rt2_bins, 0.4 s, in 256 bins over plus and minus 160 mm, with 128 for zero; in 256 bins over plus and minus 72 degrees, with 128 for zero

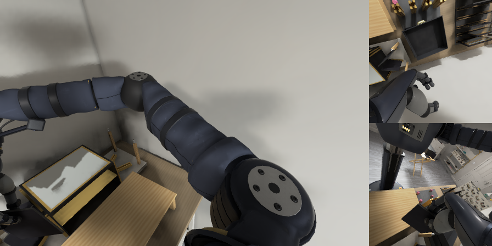R 495 -36 320, 0 0 -100, -66 75 0, 1, tips 15 37 124, 24 54 125, 6 52 125, -10 43 56, -22 42 51. L 660 196 416, 89 44 -14, 12 6 99, 36, tips 15 -21 124, 24 -73 125, 7 -72 125, -10 -40 66, -21 -39 59. Base. Head -60 36. Camera 95 -76 687, 41 -70 -59, -86 -51 0

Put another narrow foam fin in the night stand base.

0 130 125 129 128 128 124 255 128 128 128 128 128 128 128 128 128 128 128 128 128 128 128 128 128 128 128 128 128 159 128 128 128 128 128 128 128 128 128 128 128 128 128 128 128 128 128 128 128 128
